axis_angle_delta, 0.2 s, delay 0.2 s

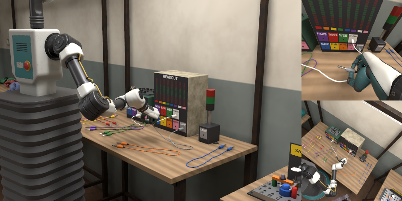R 385 -366 938, 28 37 -89, 80 -61 0, 2, tips 17 34 106, 19 56 108, 7 45 63, -10 42 56, -22 42 51. Base. Camera -1027 -1400 1435, 79 57 -21, 59 -81 0

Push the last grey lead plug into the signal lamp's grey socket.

position: -1.4 -8.7 0.0; rotation: 0.01 -0.02 -1.00 25.4; gripper: 0.0; thumb: 0.2 1.8 -1.0; index: 0.3 -1.6 -1.0; middle: 0.0 0.0 0.1; ring: 0.0 0.2 -0.1; little: 0.0 0.0 0.0
base: 0.0 0.0 0.1
